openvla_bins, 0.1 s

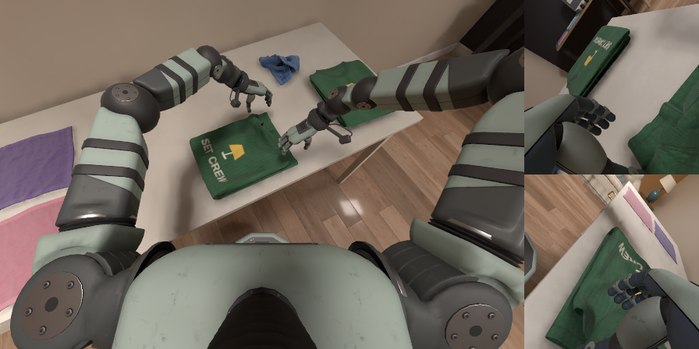R 108 -82 622, -1 40 92, -97 23 -11, 64, tips 13 1 104, 17 78 105, 3 78 105, -10 78 102. L -11 -254 701, 5 39 92, -92 37 -11, 64, tips 13 -1 104, 17 -77 105, 3 -78 105, -10 -78 102. Base. Head 0 66. Camera 1432, 0 -40 -91

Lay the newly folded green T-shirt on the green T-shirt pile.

127 128 128 128 128 128 204 128 128 128 128 128 128 128 128 128 128 128 128 127 128 128 128 128 128 202 128 128 128 128 128 128 128 128 128 128 128 128 128 128 128 128 128
